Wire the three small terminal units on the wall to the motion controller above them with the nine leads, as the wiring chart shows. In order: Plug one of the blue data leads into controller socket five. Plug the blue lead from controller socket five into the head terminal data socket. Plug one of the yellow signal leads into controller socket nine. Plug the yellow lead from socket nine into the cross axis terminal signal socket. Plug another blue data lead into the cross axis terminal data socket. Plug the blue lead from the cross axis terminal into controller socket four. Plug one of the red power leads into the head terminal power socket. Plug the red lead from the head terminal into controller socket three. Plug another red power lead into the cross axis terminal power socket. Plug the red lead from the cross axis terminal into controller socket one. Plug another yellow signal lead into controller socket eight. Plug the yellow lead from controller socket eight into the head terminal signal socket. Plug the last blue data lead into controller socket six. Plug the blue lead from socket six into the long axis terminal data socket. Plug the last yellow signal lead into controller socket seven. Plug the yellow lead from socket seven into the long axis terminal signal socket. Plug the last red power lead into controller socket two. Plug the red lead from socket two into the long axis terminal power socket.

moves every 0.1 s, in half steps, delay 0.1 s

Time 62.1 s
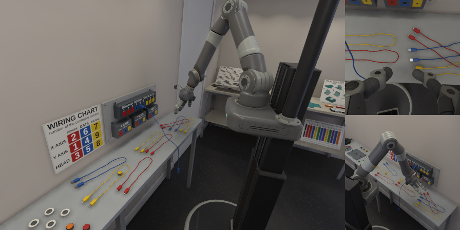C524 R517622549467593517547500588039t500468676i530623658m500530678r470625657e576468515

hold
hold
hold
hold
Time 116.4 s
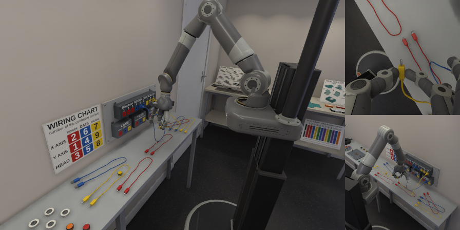C524 R493625500492598482455512588008t500482675i530595676m500513677r470595676e543474496

R569418574483550507500
R560420582485550508500
R549424591485550508500
R530432597487550508500
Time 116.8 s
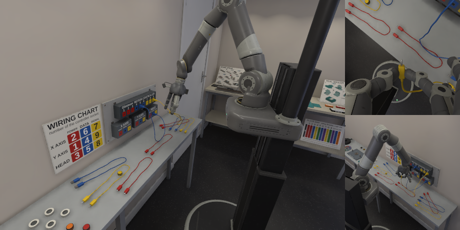C524 R507607516478595478491521597008t500482675i530595676m500513677r470595676e567462499

R513438607488550511500
R497448610490548512500
R482456612493546510500
R471462608495542511500
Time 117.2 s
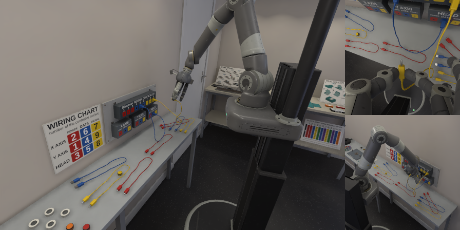C524 R509594540462591482525529592008t500482675i530595676m500513677r470595676e577459499

R463468606496540511500e503514532
R456476600496536511500
R451482591499532510500
R443490576500524506500
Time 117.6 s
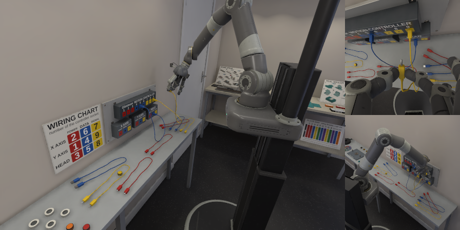C524 R500587563451587491548536580008t500482675i530595676m500513677r470595676e577462506

R439498563501518504500
R438508552503512505500
R439512542
R442514532501502503500
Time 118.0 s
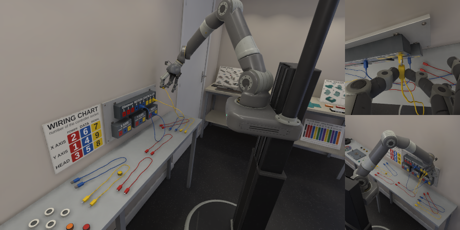C524 R487587577448585497556537574008t500482675i530595676m500513677r470595676e570469513

R448514526
R461512519
R473506513
R486502504
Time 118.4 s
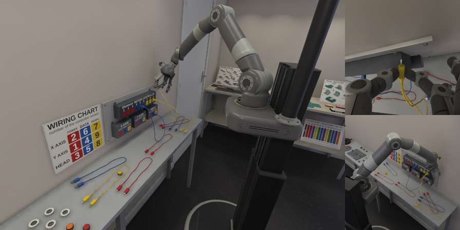C524 R477590583447585497556538573008t500482675i530595676m500513677r470595676e563476518

hold
R500500500502502501500
hold
hold
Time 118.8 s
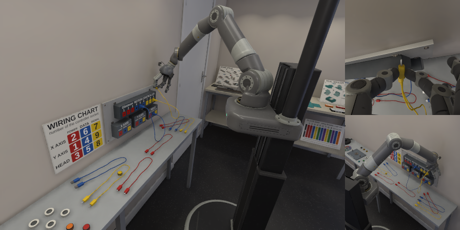C524 R476590583447585498557537573008t500482675i530595676m500513677r470595676e561477519

hold
hold
hold
hold
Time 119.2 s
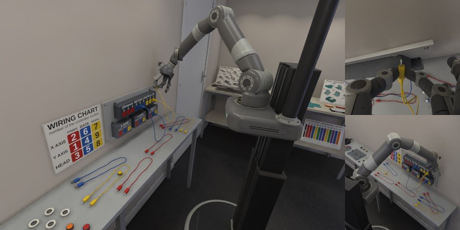C524 R475590583447585498557537573008t500482675i530595676m500513677r470595676e561477519

hold
hold
hold
hold
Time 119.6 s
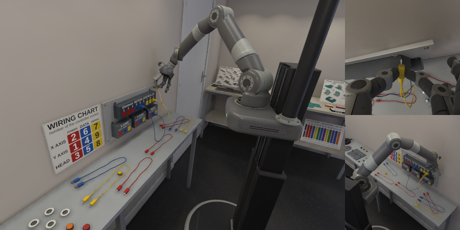C524 R475590583447585498557537573008t500482675i530595676m500513677r470595676e561477519

hold
hold
hold
hold
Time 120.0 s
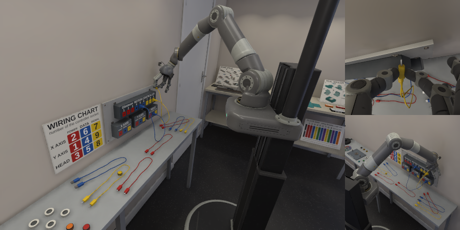C524 R475590583447585498557537573008t500482675i530595676m500513677r470595676e561477519

hold
hold
hold
R501504498500504500500
